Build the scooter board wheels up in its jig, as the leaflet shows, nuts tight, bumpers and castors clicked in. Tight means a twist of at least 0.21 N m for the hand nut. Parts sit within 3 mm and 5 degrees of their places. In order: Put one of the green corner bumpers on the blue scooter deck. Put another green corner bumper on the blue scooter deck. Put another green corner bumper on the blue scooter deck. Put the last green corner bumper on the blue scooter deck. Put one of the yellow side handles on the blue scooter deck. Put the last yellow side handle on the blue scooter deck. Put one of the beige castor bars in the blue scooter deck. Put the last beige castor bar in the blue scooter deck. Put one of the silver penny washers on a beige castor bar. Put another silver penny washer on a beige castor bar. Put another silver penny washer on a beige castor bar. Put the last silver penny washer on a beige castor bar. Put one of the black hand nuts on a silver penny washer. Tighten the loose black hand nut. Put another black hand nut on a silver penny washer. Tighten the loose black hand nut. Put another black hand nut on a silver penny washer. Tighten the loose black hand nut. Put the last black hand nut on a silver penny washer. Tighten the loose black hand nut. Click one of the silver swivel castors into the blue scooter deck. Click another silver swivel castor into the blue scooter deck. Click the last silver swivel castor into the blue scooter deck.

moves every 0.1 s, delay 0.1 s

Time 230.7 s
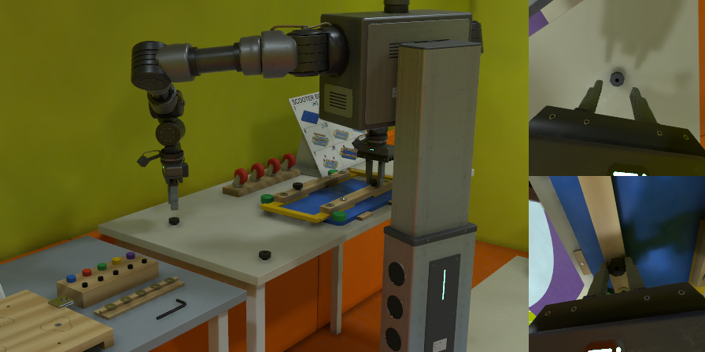C517 R592675817500600500421500561029e629581859 L441673754500600500475500597050e438566706

R500499499500536500500
R500499499500529500500
hold
R500499499500504500500
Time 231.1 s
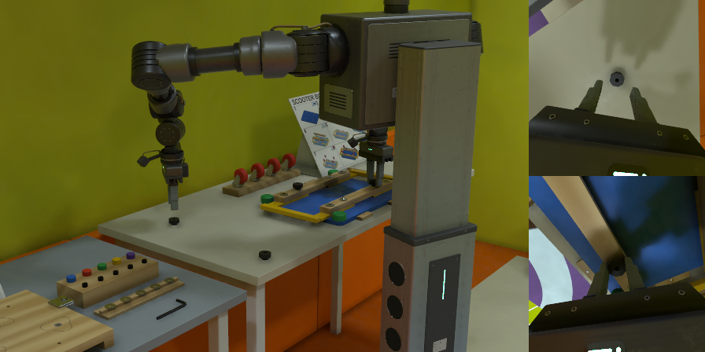C517 R592675817500600500445500583029e628581859 L441673754500600500475500597050e438566706

hold
hold
R501499499500502500514
hold
hold
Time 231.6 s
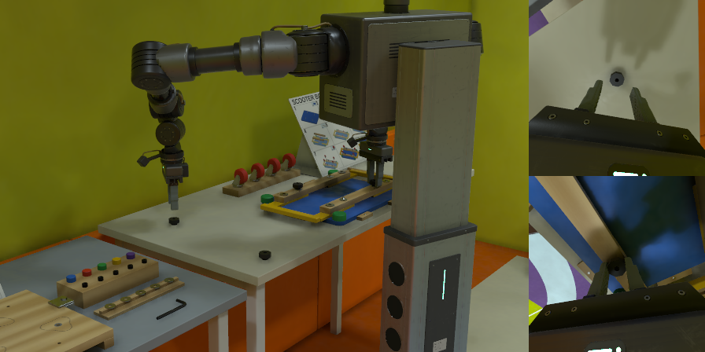C517 R592675817500600500446500584031e628581859 L441673754500600500475500597050e438566706

R500499500
R500498501
R500490501
R501479501500501500500
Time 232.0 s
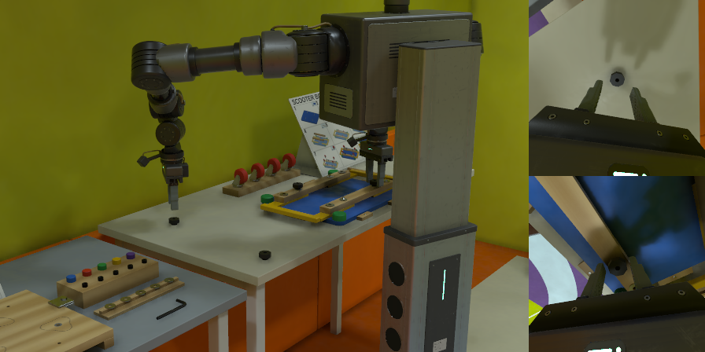C517 R592674817500600500447500585043e628580860 L441673754500600500475500597050e438566706

R502464504500505500500e496461507
R506455511500510500500e504449508
R513454527500516500500e527447508
R520459542500521500500e549455506
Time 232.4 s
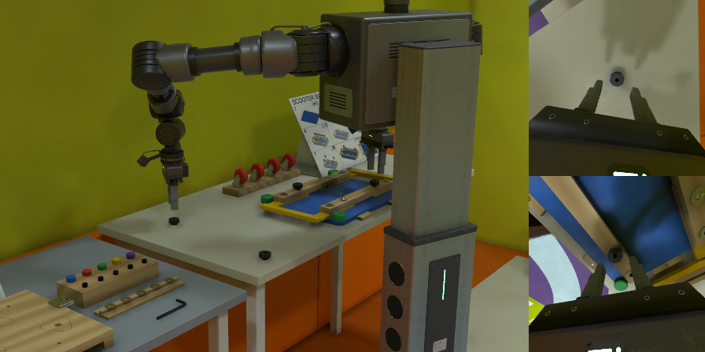C517 R593660820499600500455499589043e632563863 L441673754500600500475500597050e438566706

R526469554500524500500e562465501
R529479560500524500500
R530489561500523499500
R527495558500520499500
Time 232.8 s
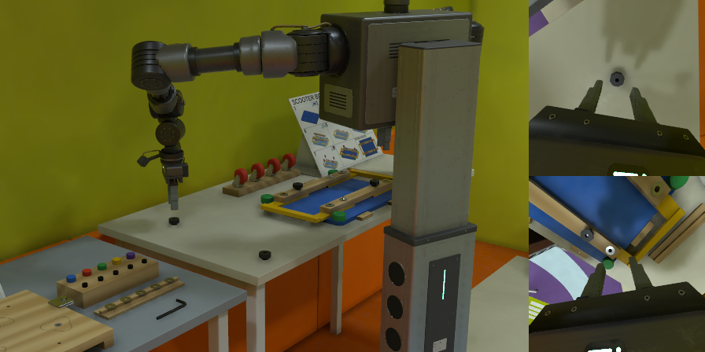C517 R603649842499600500485499599043e656553862 L441673754500600500475500597050e438566706

R523502550500514500500
R518508539500509500500
R513514525
R507515513
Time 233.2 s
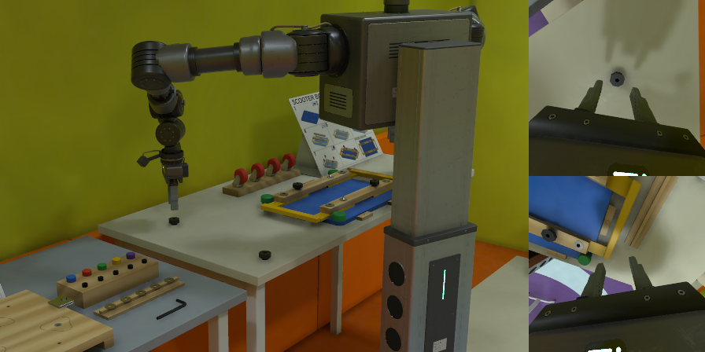C517 R611650860500600500503500600043e666554861 L441673754500600500475500597050e438566706

R502512505
R500506502
hold
R500501499
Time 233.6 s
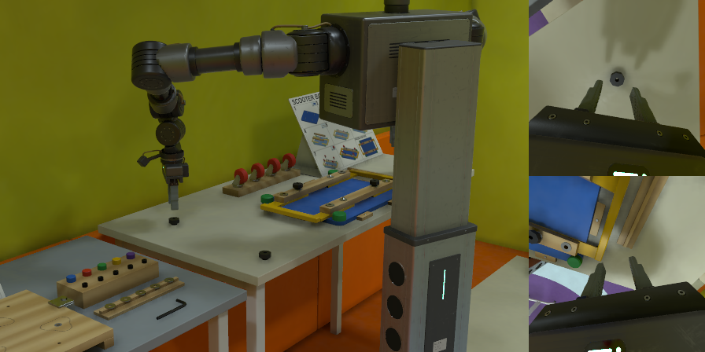C517 R612654863500600500504500600043e666556861 L441673754500600500475500597050e438566706

hold
hold
L500502500
L500512500500501500500
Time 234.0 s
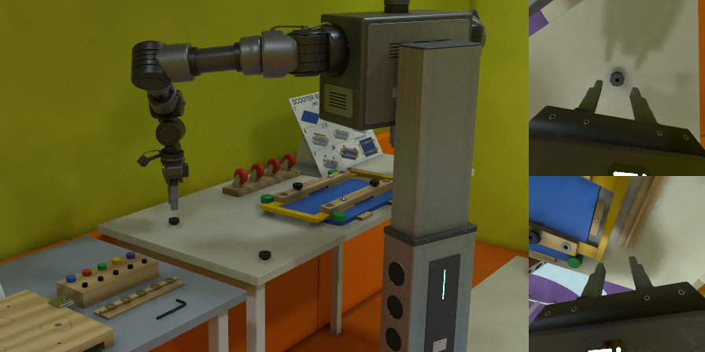C517 R612654862500600500504500600043e666557861 L441673754500600500475500597050e438566706

L500523500
L500528500500501500500
L500525500500501500500
L500518500
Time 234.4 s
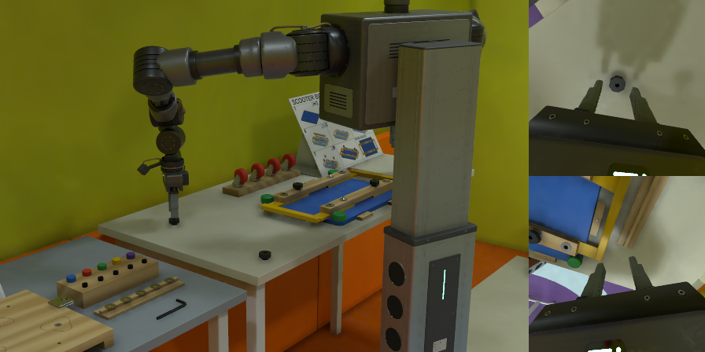C517 R612654862500600500504500600043e666557861 L441682754500600500476500597050e439572709

L500510500
L501504500
hold
hold
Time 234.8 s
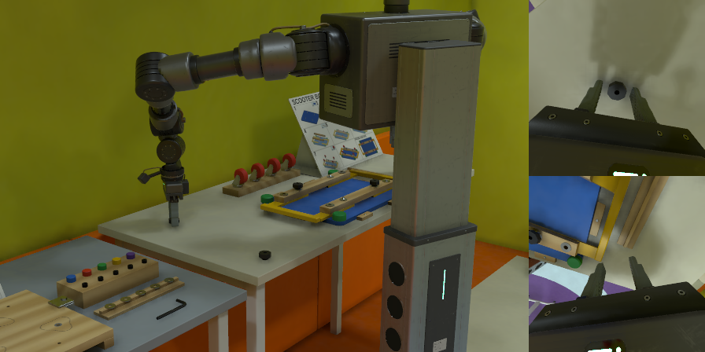C517 R612654862500600500504500600043e666557861 L441686754500600500476500597050e440574709

L500500500
hold
L500500500500500500473
hold
hold
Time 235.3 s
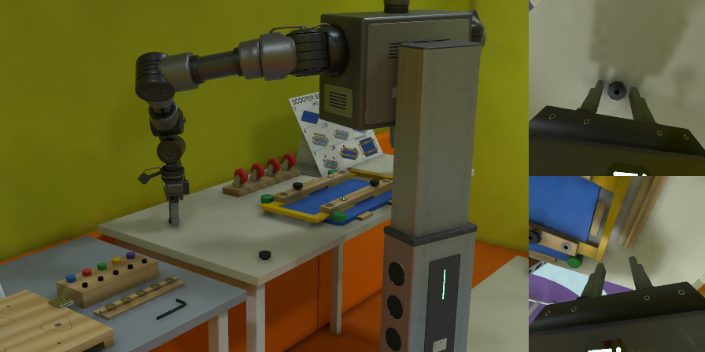C517 R612654862500600500504500600043e666557861 L441686754500600500476500597032e440574710

hold
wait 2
L500495500500500500493
L500486500500499500504
L507475501500497500500
